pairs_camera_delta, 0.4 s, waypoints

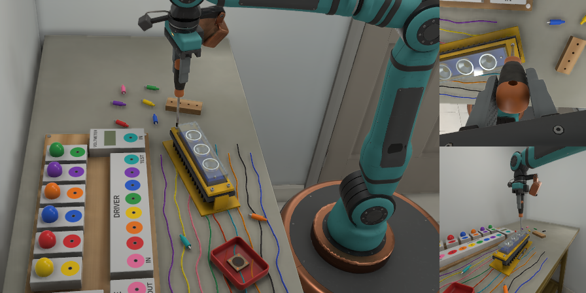R -92 -173 1319, -10 75 66, -40 -63 66, 32. Camera 971, 10 -75 -65

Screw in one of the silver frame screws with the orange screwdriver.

position x=+1 y=-2 z=-1 rotation rx=+5.2 ry=-40.5 rz=-35.4 grip=-9
